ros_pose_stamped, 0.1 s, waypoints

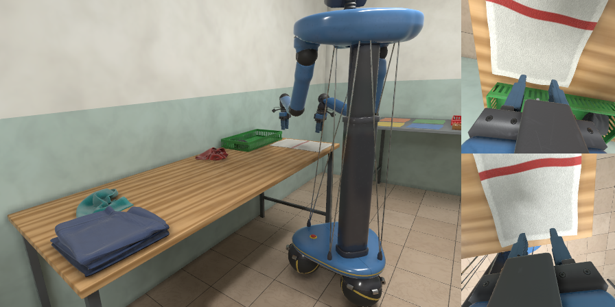R 371 -27 126, 14 5 -99, 64 -77 6, 44. L 580 148 126, -1 0 -100, -64 76 0, 45. Base. Camera -1434 937 505, 95 -17 -26, -19 -98 -5
right_pose: {position: {x: 0.3714, y: -0.0272, z: 0.1264}, orientation: {x: 0.937, y: 0.342, z: 0.076, w: 0.003}}
right_gripper: {position: 0.0443}
left_pose: {position: {x: 0.5798, y: 0.1476, z: 0.1260}, orientation: {x: 0.343, y: -0.939, z: 0.001, w: 0.003}}
left_gripper: {position: 0.0452}
base: {forward: 0.0000, left: 0.0000, turn_left: 0.000}

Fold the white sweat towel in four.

right_pose: {position: {x: 0.3709, y: -0.0276, z: 0.1130}, orientation: {x: 0.936, y: 0.342, z: 0.077, w: 0.004}}
left_pose: {position: {x: 0.5823, y: 0.1457, z: 0.1124}, orientation: {x: 0.343, y: -0.939, z: 0.000, w: 0.003}}
base: {forward: -0.0001, left: -0.0004, turn_left: 0.000}
